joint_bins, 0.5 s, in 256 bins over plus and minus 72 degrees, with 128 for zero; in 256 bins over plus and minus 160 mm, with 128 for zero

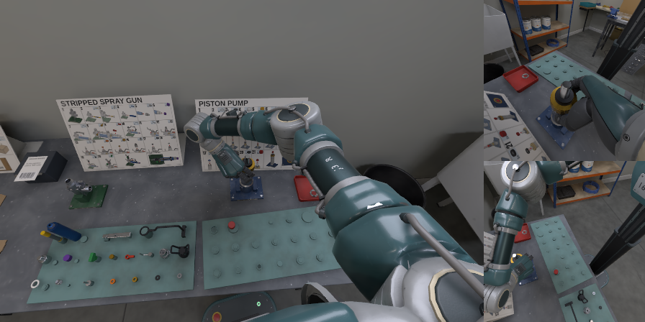R joints 72 10 -107 54 88 -108 -135, 512 -140 149, 10 -47 -88, -98 -21 0, 37, tips 14 21 124, 24 73 125, 6 73 125, -9 41 58, -21 40 52. Torso joints 872. Base. Head -15 55. Camera 125 -21 782, 55 -15 -82, -26 -97 0

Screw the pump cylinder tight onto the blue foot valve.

119 130 163 80 156 132 181 60 129 129 128 128 128 128 128 129 128 128 131 126 128 129 127 127 128 128 128 128 128
